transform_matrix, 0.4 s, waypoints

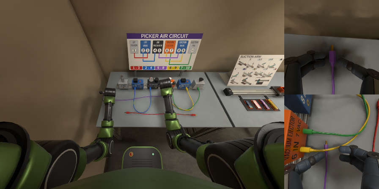R 597 -232 69, 1 -40 -92, -98 -18 7, 32, tips 0 -25 129, 12 24 130, -12 24 131. L 554 318 4, -7 39 -92, 100 -1 -7, 27, tips 0 23 129, 12 -21 131, -12 -22 130. Base. Head 0 56. Camera 105 0 773, 56 0 -83, 0 -100 0
right matrix: 0.191 -0.982 0.007 0.597 -0.900 -0.178 -0.398 -0.232 0.392 0.070 -0.917 0.069; gripper: 0.032; thumb: 0.000 -0.025 0.129; index: 0.012 0.024 0.130; middle: -0.012 0.024 0.131
left matrix: 0.035 0.997 -0.066 0.554 0.920 -0.006 0.391 0.318 0.390 -0.074 -0.918 0.004; gripper: 0.027; thumb: 0.000 0.023 0.129; index: 0.012 -0.021 0.131; middle: -0.012 -0.022 0.130
base: 0.000 0.000 0.000
head: 0.000 0.971

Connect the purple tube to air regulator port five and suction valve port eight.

right matrix: 0.191 -0.982 0.007 0.597 -0.899 -0.178 -0.399 -0.232 0.393 0.070 -0.917 0.069; index: 0.012 0.024 0.131
left matrix: 0.035 0.997 -0.064 0.555 0.921 -0.007 0.390 0.318 0.389 -0.072 -0.919 0.001; gripper: 0.022; thumb: 0.000 0.018 0.130; index: 0.012 -0.017 0.131; middle: -0.012 -0.017 0.131
